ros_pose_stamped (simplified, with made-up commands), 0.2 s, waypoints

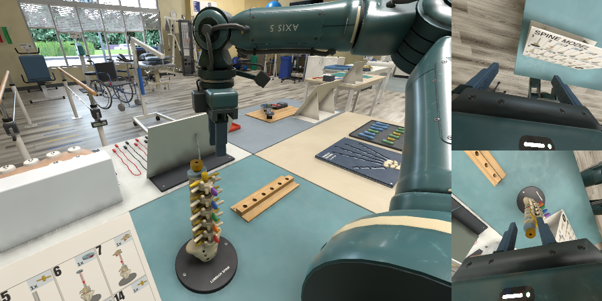R 413 -307 347, 1 0 -100, -92 40 -1, 42. L 361 299 380, 0 0 -100, 0 -100 0, 110. Base. Head -41 28. Camera 99 -60 542, 67 -58 -46, -65 -76 0
right_pose: {position: {x: 0.4130, y: -0.3069, z: 0.3465}, orientation: {x: -0.547, y: 0.837, z: -0.004, w: 0.005}}
right_gripper: {position: 0.0417}
left_pose: {position: {x: 0.3611, y: 0.2986, z: 0.3796}, orientation: {x: 1.000, y: 0.000, z: 0.000, w: 0.000}}
left_gripper: {position: 0.1100}
base: {forward: 0.0000, left: 0.0000, turn_left: 0.000}
head: {pan: -0.710, tilt: 0.482}

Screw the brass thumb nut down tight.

right_pose: {position: {x: 0.3911, y: -0.3539, z: 0.3525}, orientation: {x: -0.547, y: 0.837, z: -0.004, w: 0.003}}
left_pose: {position: {x: 0.3611, y: 0.2985, z: 0.3800}, orientation: {x: 1.000, y: 0.000, z: 0.000, w: 0.000}}
head: {pan: -0.711, tilt: 0.483}
